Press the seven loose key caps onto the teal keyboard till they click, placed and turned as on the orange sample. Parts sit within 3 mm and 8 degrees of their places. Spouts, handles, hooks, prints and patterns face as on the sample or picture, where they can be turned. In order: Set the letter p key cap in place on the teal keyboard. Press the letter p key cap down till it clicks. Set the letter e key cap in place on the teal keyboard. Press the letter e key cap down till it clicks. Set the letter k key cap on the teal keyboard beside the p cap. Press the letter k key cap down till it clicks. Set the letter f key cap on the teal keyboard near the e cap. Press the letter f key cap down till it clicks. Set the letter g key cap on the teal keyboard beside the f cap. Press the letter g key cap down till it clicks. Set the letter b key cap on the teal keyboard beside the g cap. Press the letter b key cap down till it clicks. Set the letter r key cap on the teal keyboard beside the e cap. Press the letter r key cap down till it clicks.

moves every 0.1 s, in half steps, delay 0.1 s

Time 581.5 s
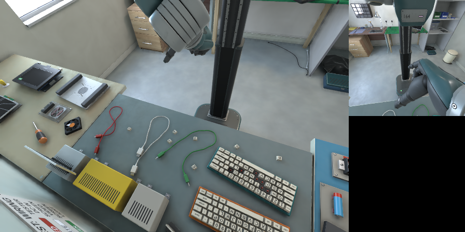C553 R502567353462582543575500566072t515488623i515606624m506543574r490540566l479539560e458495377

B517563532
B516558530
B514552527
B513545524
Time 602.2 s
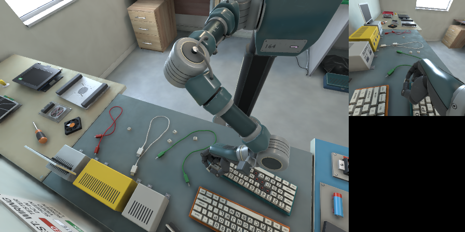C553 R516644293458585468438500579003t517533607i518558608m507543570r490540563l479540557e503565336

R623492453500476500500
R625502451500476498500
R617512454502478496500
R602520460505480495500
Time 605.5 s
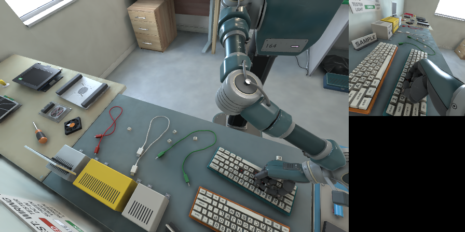C553 R556650277469589466419495559000t518536606i518557608m507543574r490540566l479539560e534584327

R500514502t500504497i501493496m500500497r500500497l500500497
R500516502t500508496i502491494l501500497e501516504
R498518504t499506498i501494497m501500497r500500497e499522506
R500518504t498497504i499505503m500500502r500500502l500500502e501526506
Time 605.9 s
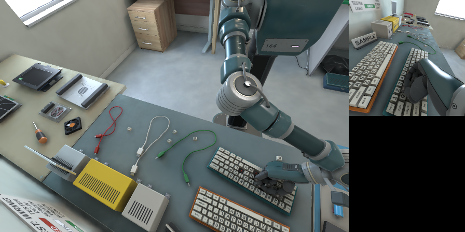C553 R556652277469588465419495559000t519540602i520552605m506543571r490540563l479539557e534587327

R500522502t497497505r500500502l500500502e503524506
R500500502t497496506i499506504r500500502e500492498
Rt496494506i499506503m500501502r500500501l500500501e498488498
Rt495493507
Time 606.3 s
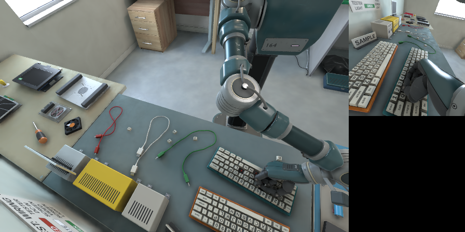C553 R556651277469589466419495559000t519541604i519557608m506543573r490540565l479539559e534587327

Ri500499499
Rt496493506
hold
R497500506500502502500t496485505i499504499
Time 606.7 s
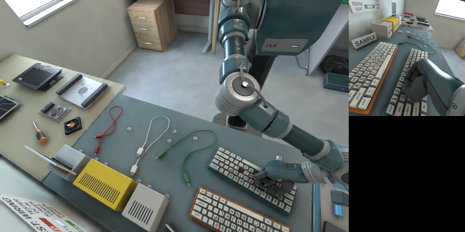C553 R556651278469588465419495559000t518540606i518557608m506544575r490540566l478539559e533587327

R492484513496506503500t497481503i499508499e490476497
R478472529494514503500t497481502i499507500e476452495
R457464551493528505500t499490499e458438501
R438468573496540503500t502504497e447444505
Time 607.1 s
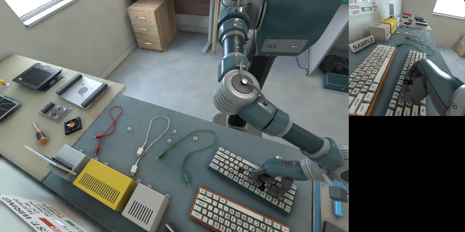C553 R554648280466587464422495562016t515523610i518564607m506544575r490540566l478539559e531582327

R429476584496546501500t503508498e434454514
R424484589496550501500t502507498e427452521
R422490591498552502500e433448522
R422494591500552500500
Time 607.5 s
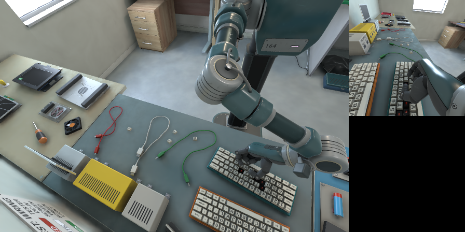C553 R538643298454585474447498585011t517528607i517565608m506544575r490540566l478539559e515569330

R424500589500552498500
R424508591500552498500
R424510589498552498500
R429514584499548496500
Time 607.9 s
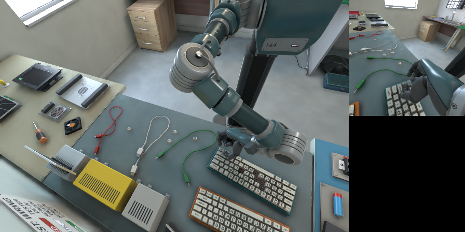C553 R522644316449586491480499598011t517529606i517565608m506544575r490540566l478539559e496568341

R439518571499540494500
R455522553499530494500
R474524533499520494500
R490518517500510496500
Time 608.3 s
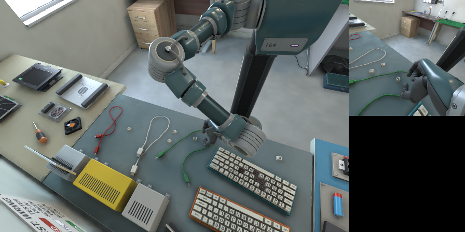C553 R510648330452588502506501600011t517529606i517565608m506544575r490540566l478539559e484570352

R497508506
R502502502
hold
hold
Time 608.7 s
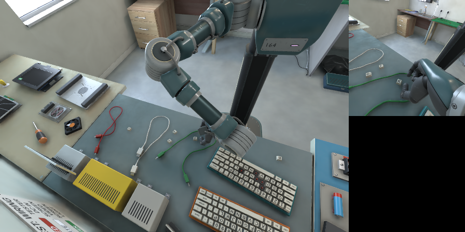C553 R509650331453588504508500600011t517529606i517565608m506544575r490540566l478539559e484571352

Re519448480
Re519448480
R502498500
hold
R504498500
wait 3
R490508503500502502500
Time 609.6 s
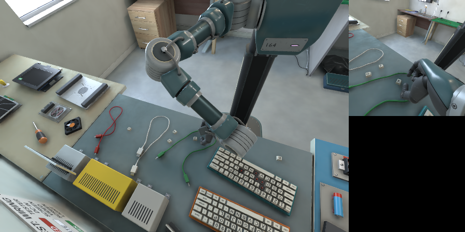C553 R510650331453588504508500600011t517529606i517565608m506544575r490540566l478539559e484571352

R477518503499504506500
R471528504
R475528503500502502500
R483524504
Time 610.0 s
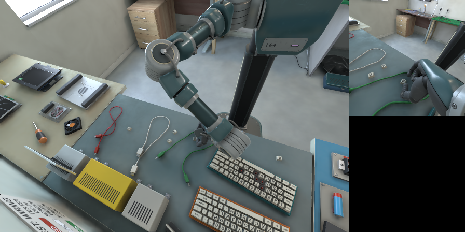C553 R505654331451587505510501599011t517529606i517565608m506544575r490540566l478539559e483572353

R492516503500502500500i500497500
R498508502t500502500i500495500
R502502500500500498500t500503500
R502500500500500496500t500504500i501495500
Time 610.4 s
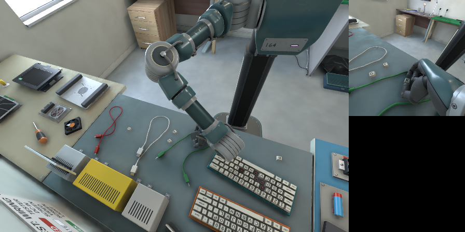C553 R503657331452587505511500599007t517530606i518561608m506544575r490540566l478539559e482574354

R502500502499500496500i500495500
Rt500503500i501495500
R502498502t500501500i500499500
Rt500500499i500498498m500500498r500501499l501500499
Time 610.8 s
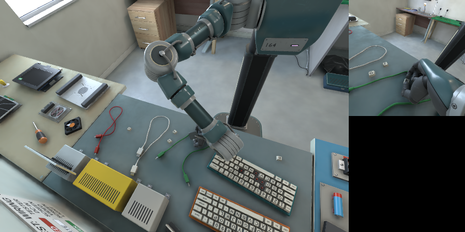C553 R503657331453588505511500599003t517532607i518558609m506544575r490540566l478539559e482574354

Rm500500497r500501498
Rt500502499i500497499l500500498
Rm500500498r500500498
R502496500
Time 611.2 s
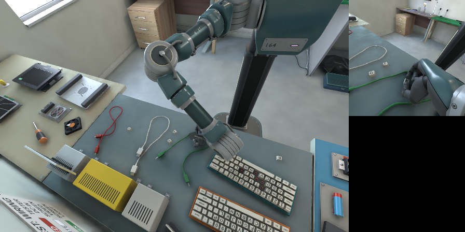C553 R503657331453588505511500599003t517532607i518558609m506544572r490541564l478539557e482574354

R504484499500496502500
R509468495500488504500
R516458488500472504500
R523456481501456504500
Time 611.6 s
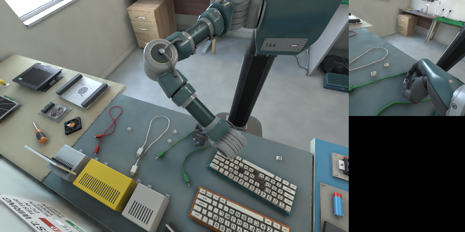C553 R504652330452588500502501600003t517533607i518558609m506544571r490540563l478539557e482571353

R529464477501444504500
R532470474500440504500
R532478474498438504500
R532482474500436502500e527474475
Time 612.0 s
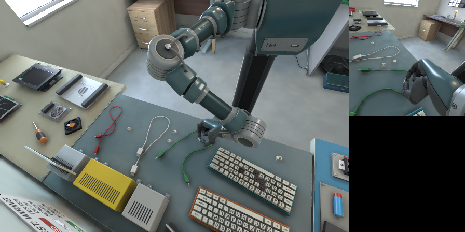C553 R510645324453586481462500593003t517533607i518558609m506544571r490540563l478539557e487566348

R532486474500436502500
R532486472500436502500
R530490472500438500500
R530492472500438500500
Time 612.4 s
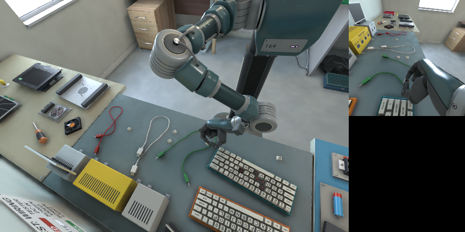C553 R516643317466586462426500567003t517533607i518558609m506544571r490540563l478539557e491561345

R530494472500438500500
R532494472498436500500
R530496472500436500500
R530498472500438500500e497472506
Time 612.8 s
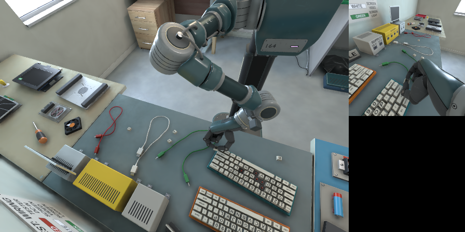C553 R523642311485586451404500529003t517533607i518558609m506544571r490540563l478539557e492557345

R530498472500438500500e495476509
R532500472500436500500e477494521
R532502472500436500500e459516535
R530504470500438500500e455524541
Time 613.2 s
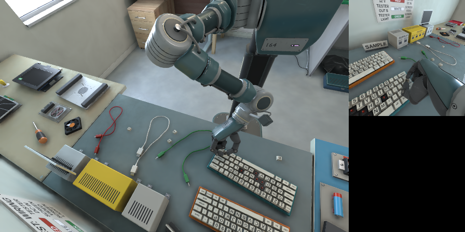C553 R530642304507586450401499485003t517533607i518558609m506544571r490540563l478539557e488555348

R532504470500438500500e450532548
R532504468502436500500e449534554
R530508470502436500500e455536555
R530510470502438500500e457534553
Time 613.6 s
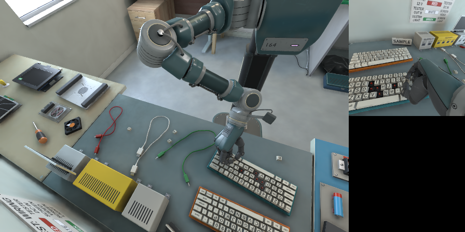C553 R537644298527587459417499444003t517533607i518558609m506544571r490540563l478539557e479561358

R528512473502446500500e466542546
R523512477502456502500e476538533
R516518484502468502500e488526517
R511516489502480502500
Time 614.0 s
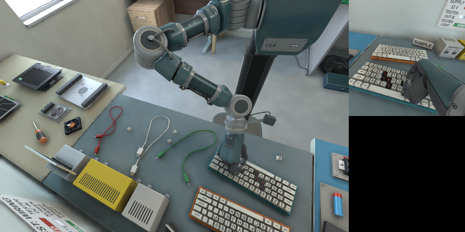C553 R541647294537588471440499420003t517533607i518558609m506544571r490540563l478539557e475568363

hold
R504502500500498500500
hold
hold
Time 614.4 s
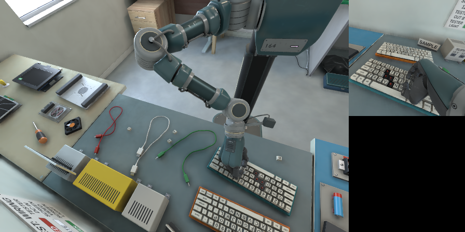C553 R542648293538589473443499418003t517533607i518558609m506544571r490540563l478539557e475568363

hold
R502506500
R502510500
R504512500
R502510500t500501499m500500499
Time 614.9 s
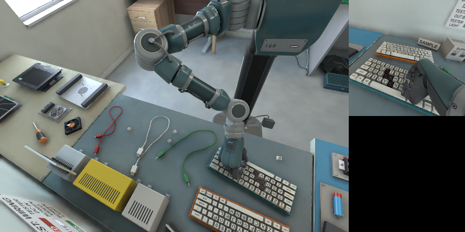C553 R542649293538589473443499418003t517533607i518558609m506544571r490540563l478539557e475569363

R502506500500500502500i500499500m500500499
R502502502502500502500t500499500i500501500m500500501
R504496502t500498500i500502500m500500501
R502492502t500497501i500502500
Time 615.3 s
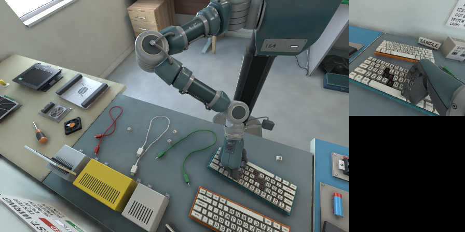C553 R542651293537589474443499418003t517533607i518558609m507544570r490540563l478539557e475570362

R502494500t500497500i499506499m500500501r500500501l500500501
Rt500499500i499504499m500500502r500500502l500500502
hold
Rm500500502r500500502l501500501
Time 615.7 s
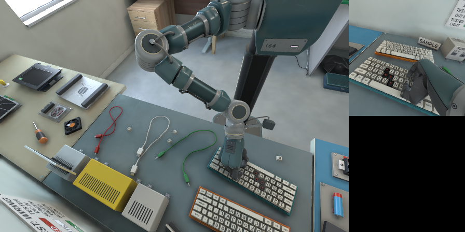C553 R542650293537589474443500418009t517530607i518563608m507544573r490540565l478539559e475569362

Rl501500501
R502498500498500502500t500506500i501495500
R500498498496500503500
R500498496494500503500i501494500
R499500494493500505500t500502499e495524509
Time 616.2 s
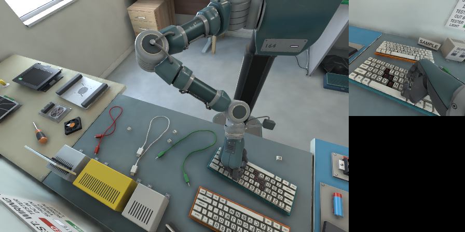C553 R542650293536589472443497418002t517535607i518559608m507544574r490540566l479539560e476570362

R505504495e491560523
R506508499498500502500t500501500e486596545
R500510500t500498500i500499499e488594551
R494508501t501501499i501496498m500500499r500500499l500500499e494558535
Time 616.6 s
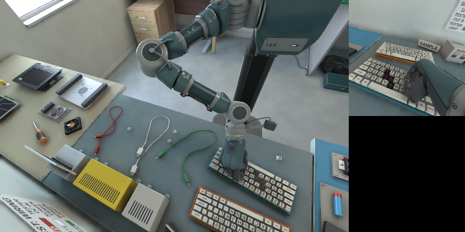C553 R542651292534589470443494418000t518536606i519557608m507544574r490540566l479539560e474585369

R498508500502500500500t500505497i501492496m500500497r500500497l500500497e498526516
R500510500t500509496i502491495l501500497
Rt499507497i501495497m500500497r500500497
R500508502t498498503i499505503m500500503r500500502l500500502
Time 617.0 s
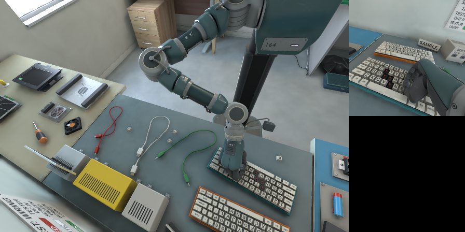C553 R541651291534589471443495418000t519539604i520551605m507544571r490540563l479539557e473588371

Rt497498504r500500502l500500502
Rt497497504r500500502
Ri499503501r500500501l500500501
Rt496497504i499502501r500500501
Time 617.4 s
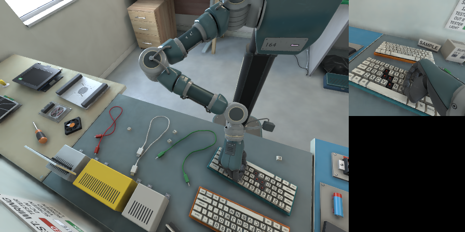C553 R541651292534589471443495418000t519539605i519555607m507544574r490540565l479539559e473588371

R502506502500502500500t496494504i499505501
R497498506498506498500t496487504i498511500
R495488511499508496500t496484503i499509500e493488507
R494484519499512496500t496484502i500504500e494442485
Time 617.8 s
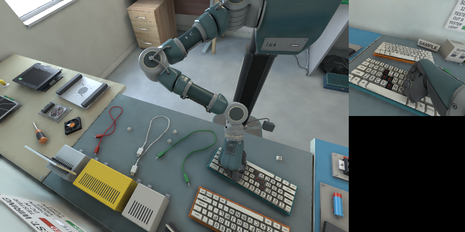C553 R540651292534589469441495419005t518534607i518563608m507544574r490540566l479539559e473587372

R489484523498516498500t497490500e503396458
R481484522498520500500t501502498e510382453
R477488521500520500500t503506498e510414469
R477488523498520500500t503507498e503462492
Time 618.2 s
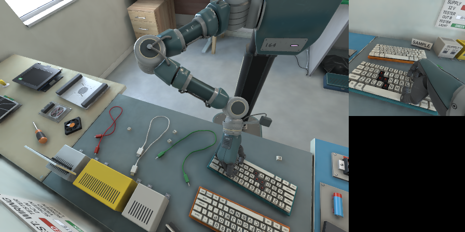C553 R537648295532588464432495427016t515524608i518565608m507544574r490540566l479539559e474569364

R467486536498532498500e492494513
R453484553498546498500
R446486562498556498500
R444490561498558498500
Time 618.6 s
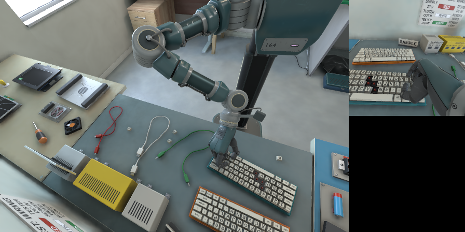C553 R529645303524586456416496446011t517529606i518565608m507544574r490540566l479539559e472569368

R444494561498558498500
R444494561498558500500
R444496561500558500500
R446498562500558500500e492512517
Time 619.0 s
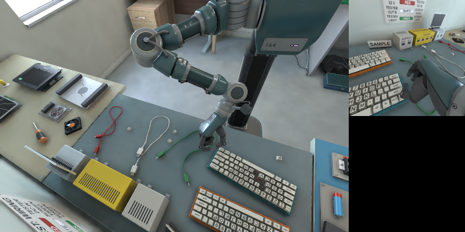C553 R518643314508585449402497479011t517529606i518565608m507544574r490540566l479539559e470572371

R444502561500558498500e491508521
R444504559500558498500
R444506559502558498500
R444506559502558500500
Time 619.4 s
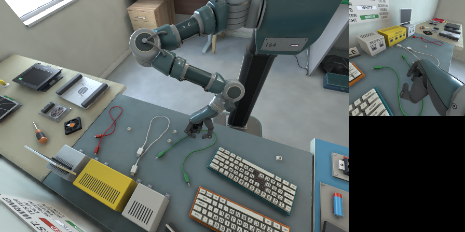C553 R504644327487585450403498523011t517529606i518565608m507544574r490540566l479539559e468575377

R446510560502558498500
R446512558502556498500
R453516551502550498500
R460518543502542496500
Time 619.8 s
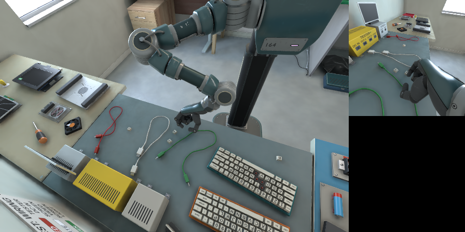C553 R493646338471586458417499555011t517529606i518565608m507544574r490540566l479539559e466576383

R474520529502528496500
R484518518504518497500
R495512507
hold
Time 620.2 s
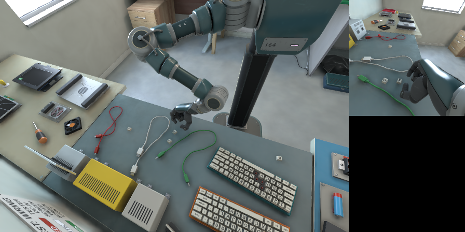C553 R486650345465588468432499573011t517529606i518565608m507544574r490540566l479539559e465578387

hold
hold
R493508493498500502500
R486516484496500503500
R482522482
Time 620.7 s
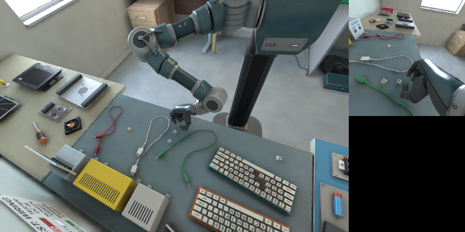C553 R485651344464588468432500573011t517529606i518565608m507544574r490540566l479539559e465578387

R484524484
R489522491
R495516495i500497500
Rt500502500i500495500
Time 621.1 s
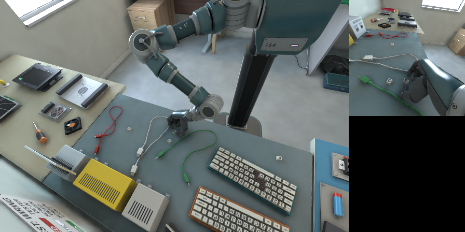C553 R481656341464587467432500573010t518529606i518565608m507544574r490540566l479539559e466579386

R502502500502502498500t500502500i500495500
Rt500504500i501495500
R502498500502500498500i501495500
Rt500503500i501495500
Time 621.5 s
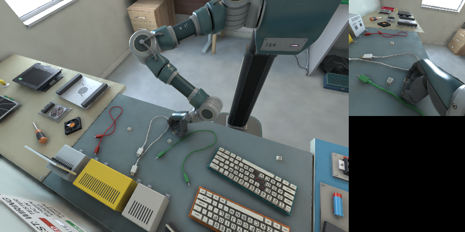C553 R481657341464588468432499574004t518532606i518559608m507544574r490540566l479539559e466580386

Rt500499500i500499499
Rt500500499i500498498m500500498r500500499l500500499
Rt500502499i500497498m500500497r500500498l500501498
Rr500500497
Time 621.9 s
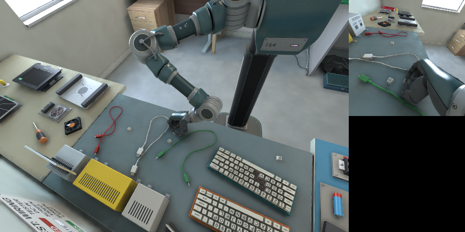C553 R481657341465588468432499573004t517531607i519557608m507544573r490540565l478539559e466579386

R504490499500498500500m500500498
R508474497498496502500l501500499
R524458485496484503500
R546448468495470505500
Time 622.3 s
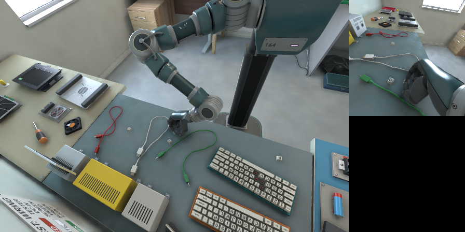C553 R482653340465587467431500572003t518532607i518557608m507544571r490540563l479540557e465578386

R565450452495456505500e511482459
R576458443496448503500
R580468440498444502500
R582476438498442502500
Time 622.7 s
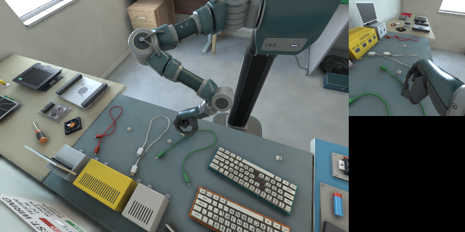C553 R495644329475586455412499547003t518532607i518557608m507544571r490540563l479540557e468575377

R582482438498442500500
R582488438498442500500
R582490438498442500500
R583492436498440500500
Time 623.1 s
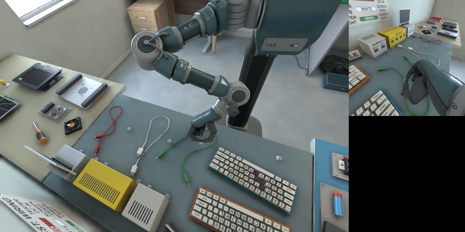C553 R512641316495585448400499509003t518532607i518557608m507544571r490540563l479540557e473573368

R583496436500440500500e518482468
R583498436500442500500e518480468
R583500436500442498500e518480472
R583504436500442498500
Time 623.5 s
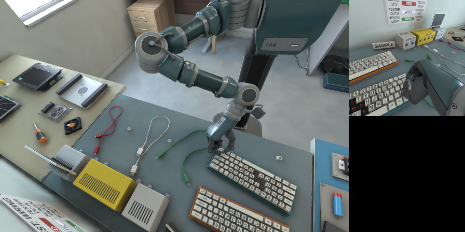C553 R530641303516585450405499468003t518532607i518557608m507544571r490540563l479540557e477570360

R581508436502442500500
R583512436502442502500
R576514439502446502500
R567518446504452502500
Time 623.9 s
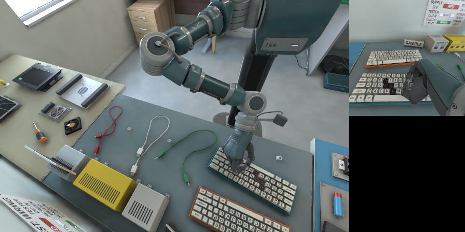C553 R547643290533586462426499433003t518532607i518557608m507544571r490540563l479540557e482568354

R551522460504464502500e526494471
R534522474504476502500
R518518488502488502500
hold
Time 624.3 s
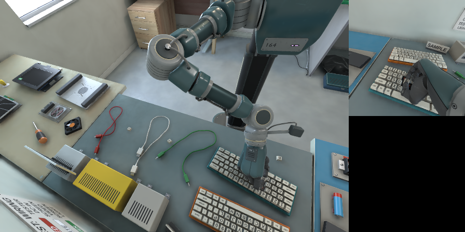C553 R556647284539588472442499418003t518532607i518557608m507544571r490540563l479540557e486567349

hold
hold
R502500500
hold
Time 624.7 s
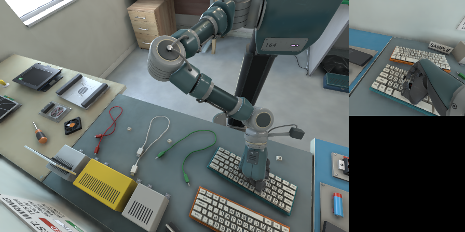C553 R557648283539588473444499417003t518532607i518557608m507544571r490540563l479540557e487568349

R502506500
R502512500
R502514502
R502510502i500498499
